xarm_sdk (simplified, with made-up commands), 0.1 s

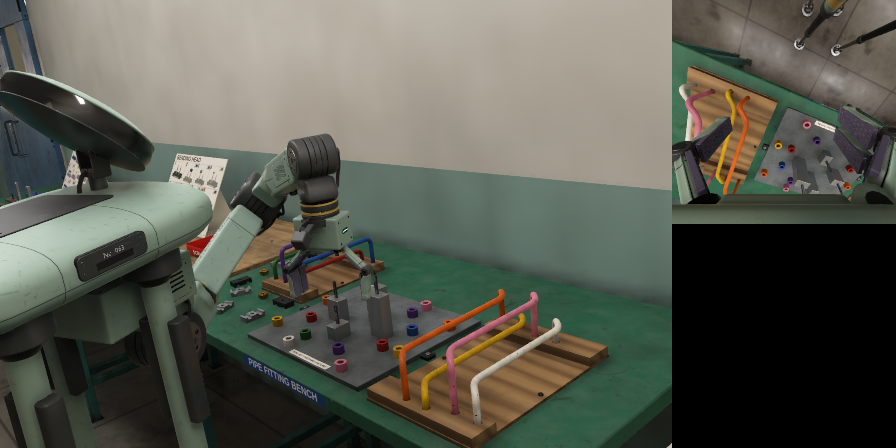R 341 -294 217, 0 0 -100, 0 100 0, 120. Base. Camera -602 -874 652, 83 49 -27, 47 -87 -13
arm.set_servo_cartesian([341.4, -294.2, 216.8, -180.0, 0.0, 180.0])
arm.set_gripper_position(850)
base.move(0.0, 0.0, 0.0)

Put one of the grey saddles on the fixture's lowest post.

arm.set_servo_cartesian([342.1, -293.6, 216.8, -179.9, 0.0, 180.0])
base.move(12.9, 16.9, -1.3)
